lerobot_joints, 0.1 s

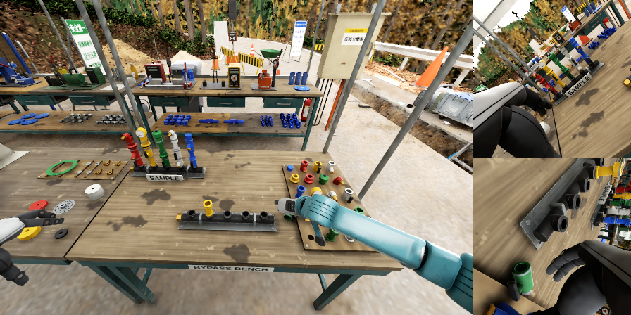R joints 32 48 -51 108 16 -56 -20, 510 -283 62, 48 -54 -69, 53 81 -26, 58, tips 15 10 125, 24 84 125, 7 83 126. L joints 102 111 -110 139 46 -38 41, 373 389 229, 26 -2 -97, -96 10 -26, 96, tips 15 12 123, 21 -106 124, 4 -106 125. Torso joints 366. Base. Head -8 38. Camera 134 -12 619, 78 -11 -61, -14 -99 0
{"right_j1.pos": 31.5, "right_j2.pos": 48.3, "right_j3.pos": -50.8, "right_j4.pos": 107.8, "right_j5.pos": 16.4, "right_j6.pos": -56.2, "right_j7.pos": -20.1, "right_grip.pos": 61, "right_thumb_x.pos": 15.1, "right_thumb_y.pos": 10.0, "right_thumb_z.pos": 124.7, "right_index_x.pos": 24.1, "right_index_y.pos": 83.5, "right_index_z.pos": 125.4, "right_middle_x.pos": 6.6, "right_middle_y.pos": 83.0, "right_middle_z.pos": 125.5, "left_j1.pos": 101.8, "left_j2.pos": 110.6, "left_j3.pos": -110.1, "left_j4.pos": 139.3, "left_j5.pos": 46.4, "left_j6.pos": -38.0, "left_j7.pos": 41.1, "left_grip.pos": 100, "left_thumb_x.pos": 15.2, "left_thumb_y.pos": 12.0, "left_thumb_z.pos": 123.1, "left_index_x.pos": 21.2, "left_index_y.pos": -105.7, "left_index_z.pos": 124.2, "left_middle_x.pos": 4.1, "left_middle_y.pos": -106.2, "left_middle_z.pos": 125.3, "t1.pos": 366.2, "forward.pos": 0.0, "left.pos": 0.0, "turn_left.pos": 0.0, "pan.pos": -8.0, "tilt.pos": 37.9}

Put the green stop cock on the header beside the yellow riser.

{"right_j1.pos": 27.7, "right_j2.pos": 48.4, "right_j3.pos": -49.4, "right_j4.pos": 105.6, "right_j5.pos": 13.6, "right_j6.pos": -48.9, "right_j7.pos": -16.9, "right_grip.pos": 60, "right_thumb_x.pos": 15.3, "right_thumb_y.pos": 9.8, "right_thumb_z.pos": 123.9, "right_index_x.pos": 24.0, "right_index_y.pos": 83.4, "right_index_z.pos": 124.9, "right_middle_x.pos": 6.5, "right_middle_y.pos": 83.2, "right_middle_z.pos": 125.6, "left_j1.pos": 101.8, "left_j2.pos": 110.6, "left_j3.pos": -110.1, "left_j4.pos": 139.4, "left_j5.pos": 46.4, "left_j6.pos": -38.1, "left_j7.pos": 41.1, "left_grip.pos": 100, "left_thumb_x.pos": 15.2, "left_thumb_y.pos": 12.0, "left_thumb_z.pos": 123.1, "left_index_x.pos": 21.2, "left_index_y.pos": -105.7, "left_index_z.pos": 124.2, "left_middle_x.pos": 4.1, "left_middle_y.pos": -106.2, "left_middle_z.pos": 125.3, "t1.pos": 366.2, "forward.pos": 0.0, "left.pos": -0.1, "turn_left.pos": 0.0, "pan.pos": -7.9, "tilt.pos": 37.8}
